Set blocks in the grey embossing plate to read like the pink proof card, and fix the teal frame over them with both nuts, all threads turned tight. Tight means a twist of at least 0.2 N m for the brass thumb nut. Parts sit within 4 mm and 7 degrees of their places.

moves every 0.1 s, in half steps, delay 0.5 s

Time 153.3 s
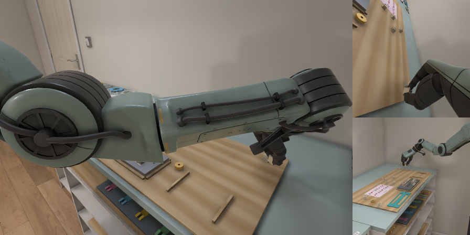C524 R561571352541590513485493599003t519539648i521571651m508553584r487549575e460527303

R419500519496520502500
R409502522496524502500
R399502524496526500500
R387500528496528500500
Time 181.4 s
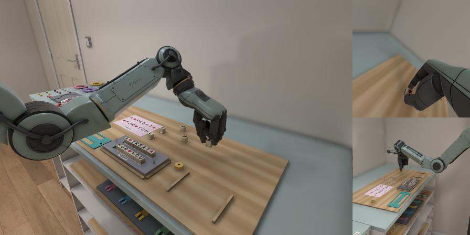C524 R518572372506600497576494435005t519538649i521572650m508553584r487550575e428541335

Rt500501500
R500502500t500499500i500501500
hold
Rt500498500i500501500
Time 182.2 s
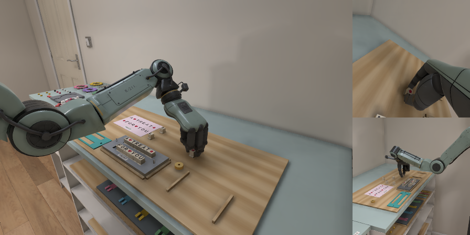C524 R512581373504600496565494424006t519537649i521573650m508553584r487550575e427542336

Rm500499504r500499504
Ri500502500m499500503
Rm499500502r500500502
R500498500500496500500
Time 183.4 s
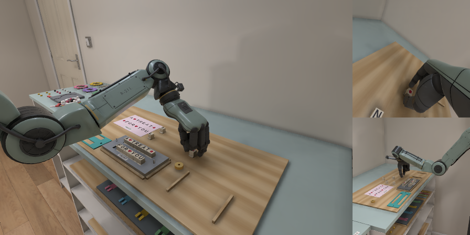C524 R512581373504600497581495441016t519532649i521581650m508552589r487549579e422547329

R500500500502432498500
R502500500502432500500
R502500500502438500500
R502500500502448500500
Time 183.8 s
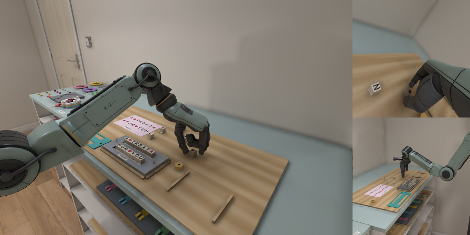C524 R512581373505600499600495496016t519532649i521581650m508552589r487549579e416554317

R500500500502462502500
R500500500502482502500
hold
hold
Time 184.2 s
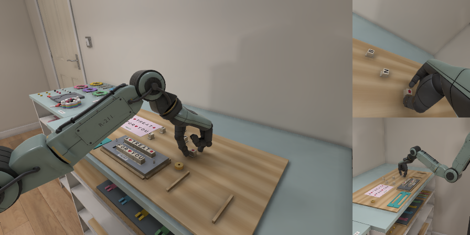C524 R512581373505600502589494546016t519532649i521581650m508552589r487549579e416556311

R498502500500500500500
R496502500498498500500t501502500i500498500
Rt500505500i500495500
R500500502500498500500i500495500
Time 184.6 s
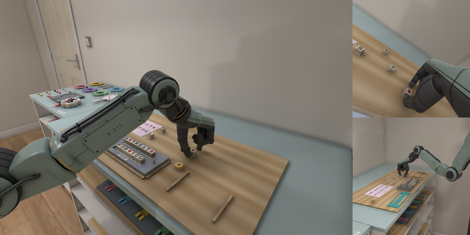C524 R512581373504600504576494565016t519532649i521581650m508552589r487549579e419555310

Rt500504500i500495500
R500500500t500504500i500495500
Rt500504500i501495500
Rt500504500i501494500
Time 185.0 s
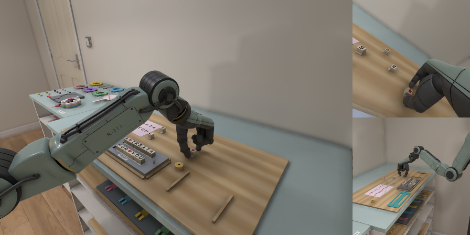C524 R511581373504600503575495566013t519534649i521579650m508552589r487549579e418555310

Rt500504500i501494500
Rt500502499i500497499m500500499
Rt500503499i500497498m500500497r500500498
R500500500m500500496r500500497
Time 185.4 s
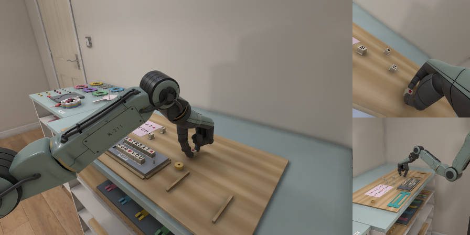C524 R512581374504600504575494566005t519539649i521573650m508552589r487549579e419555310

R500490500r500500496
R498476500m500500497
R494462500
R484454501
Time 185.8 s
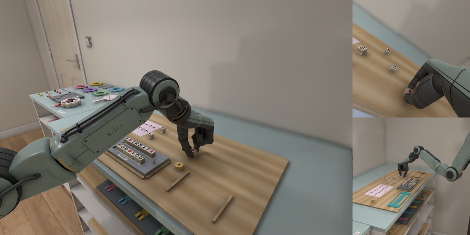C524 R512581374504600504575494566003t519539649i521571650m508552588r487549579e419555310

R460460506498500502500
R434474509496498504500
R407488514496498506500
R389496518496498506500
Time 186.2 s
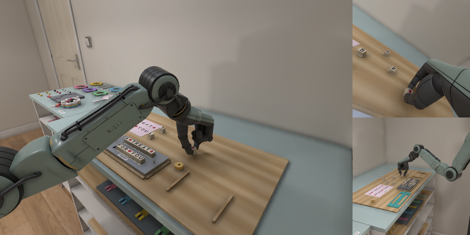C524 R511576374504600504575494566004t519539649i521571650m508553584r487549575e419555310

R381500517494496506500
R379502517494496508500
R379502517494496508500
R381502517494496508500
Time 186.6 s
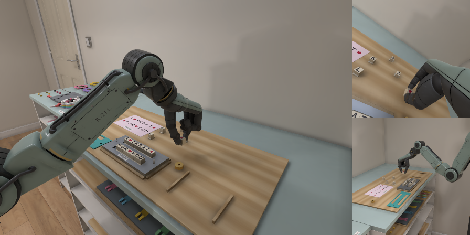C524 R497570376502600502574497567003t519539649i521571650m508553584r487549575e414557311

R389504518494498508500
R405508514494498506500
R436520510
R466528507498498504500
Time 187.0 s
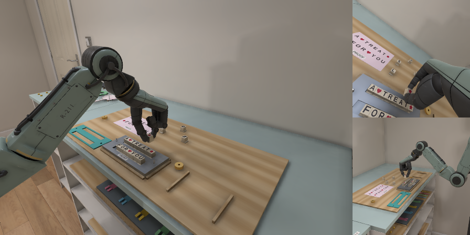C524 R470570379499600498573502569003t519539649i521571650m508553584r487549575e401561308

R486528501
R496520500
hold
R500502500
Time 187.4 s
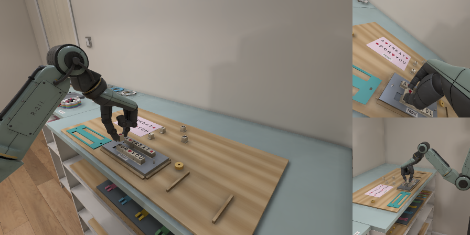C524 R450572382496600494572507569003t519539649i521571650m508553584r487549575e393562305

hold
hold
R504500496500502502500
R506502494500502504500t501503499i500498500r500501499
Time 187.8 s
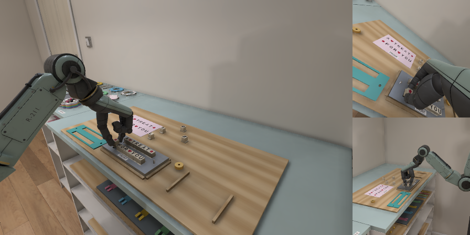C524 R448576383495600493571508570003t519539649i521571650m508553584r487549575e391563303

R504506496
R502508498
R502506502
R502504504
R500502502504500496500
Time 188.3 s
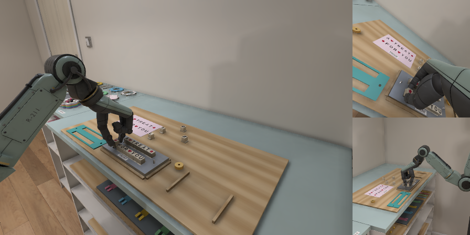C524 R449576382494600493572509569003t519539649i521571650m508553584r487549575e391563303

R498502498508500492500
R496502496508500492500
R496504496508500494500
hold
